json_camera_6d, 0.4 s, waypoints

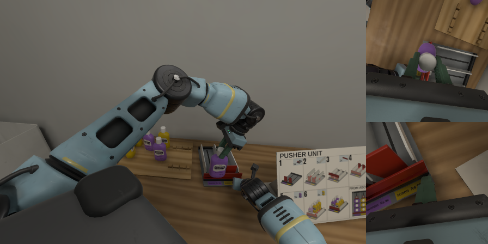R 290 304 667, 16 28 95, 97 13 -20, 0. L 162 131 570, -36 80 47, -2 -52 86, 32. Base. Head 41 31. Camera 1433, 0 -86 -52
{"right": {"position": [0.290, 0.304, 0.667], "rotation": [0.180, -0.950, 0.254, 0.971, 0.131, -0.199], "gripper": 0.000}, "left": {"position": [0.162, 0.131, 0.570], "rotation": [-0.932, -0.299, -0.204, -0.022, -0.516, 0.856], "gripper": 0.032}, "base": [0.000, 0.000, 0.000], "head": [0.722, 0.546]}

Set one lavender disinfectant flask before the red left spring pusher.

{"right": {"position": [0.290, 0.313, 0.672], "rotation": [0.185, -0.945, 0.268, 0.971, 0.134, -0.199], "gripper": 0.000}, "left": {"position": [0.163, 0.122, 0.605], "rotation": [-0.932, -0.299, -0.204, -0.022, -0.515, 0.857], "gripper": 0.000}, "base": [0.000, 0.000, 0.000], "head": [0.721, 0.546]}
